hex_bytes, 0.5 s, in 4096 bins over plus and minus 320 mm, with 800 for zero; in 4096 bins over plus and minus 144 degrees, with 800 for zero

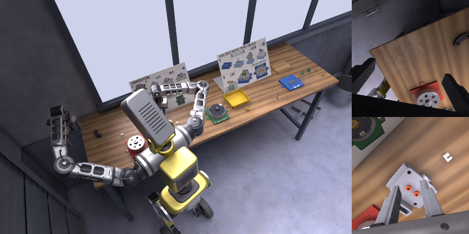R -214 1246 1074, 1 100 0, 100 -1 -5, 32. L -671 1086 805, 0 100 0, 21 0 98, 110. Base. Camera 1371, -7 77 64, 100 9 0

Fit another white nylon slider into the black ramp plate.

70B4C08037FC804769AED800800800800800800000800800800
